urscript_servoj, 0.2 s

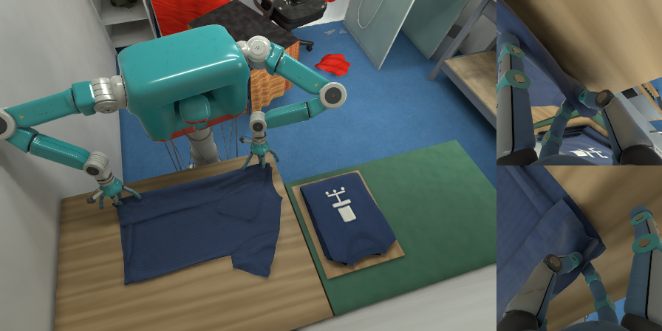R joints -21 94 -27 144 -149 54 75, 215 -411 70, 28 -3 -96, -95 11 -29, 0, tips 0 -4 123, 75 0 122, 0 8 123, -75 0 122. L joints 66 52 -104 142 -151 78 -72, 287 192 71, 35 -5 -94, -93 12 -35, 0, tips 0 2 123, 83 0 119, 0 -11 123, -75 0 122. Torso joints 493. Base. Camera 834 -116 1132, -46 20 -86, 41 91 0
servoj([-0.3678, 1.6341, -0.4795, 2.5109, -2.5932, 0.9431, 1.3068]) # right
rq_move(255) # right
set_thumb([0.000, -0.004, 0.123]) # right
set_index([0.075, 0.000, 0.122]) # right
set_middle([0.000, 0.008, 0.123]) # right
set_ring([-0.075, 0.000, 0.122]) # right
servoj([1.1561, 0.9154, -1.8236, 2.4717, -2.6414, 1.3587, -1.2527]) # left
rq_move(254) # left
set_thumb([0.000, 0.002, 0.123]) # left
set_index([0.083, 0.000, 0.119]) # left
set_middle([0.000, -0.011, 0.123]) # left
set_ring([-0.075, 0.000, 0.122]) # left
set_torso([0.493])
set_base([0.000, 0.000, 0.0000])

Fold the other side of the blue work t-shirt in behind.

servoj([-0.4731, 1.5573, -0.4645, 2.5095, -2.7323, 0.9538, 1.3118]) # right
set_thumb([0.000, 0.027, 0.095]) # right
set_middle([0.000, -0.033, 0.079]) # right
servoj([1.1049, 0.8936, -1.8570, 2.4677, -2.7012, 1.3761, -1.2333]) # left
rq_move(255) # left
set_thumb([0.000, -0.027, 0.095]) # left
set_index([0.084, 0.000, 0.117]) # left
set_middle([0.000, 0.030, 0.082]) # left
set_torso([0.494])
